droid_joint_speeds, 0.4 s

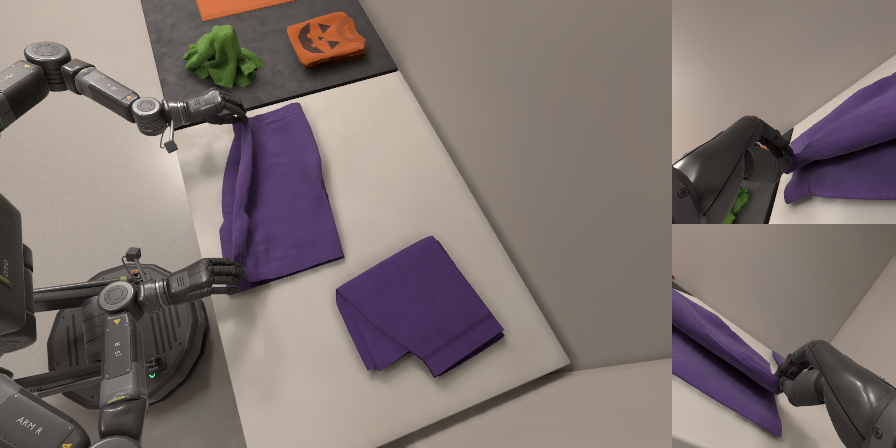R joints 92 51 -111 137 -17 -89 104, 507 -165 856, 71 -1 -70, 70 -1 71, 0, tips 14 51 120, 24 56 126, 3 58 126, -12 49 122, -28 51 110. L joints 66 59 -70 113 -9 -51 85, 631 250 851, 68 -1 -73, -73 1 -68, 0, tips 16 -46 122, 22 -57 126, 5 -53 125, -13 -49 122, -28 -50 110. Torso joints 172. Base. Camera 613 -487 1682, 16 39 -91, 94 -35 2

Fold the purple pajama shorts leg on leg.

[-0.11, -0.01, -0.05, 0.03, -0.11, -0.07, 0.02, 1.00, 0.000, 0.000, 0.000, 0.000, 0.000, 0.000, 0.000, 0.000, 0.000, 0.000, 0.000, 0.000, 0.000, 0.000, 0.000, -0.09, 0.03, 0.00, 0.07, -0.09, -0.03, 0.05, 1.00, 0.000, 0.000, 0.000, 0.000, 0.000, 0.000, 0.000, 0.000, 0.000, 0.000, 0.000, 0.000, 0.000, 0.000, 0.000, 0.000, 0.000, 0.000, 0.000]
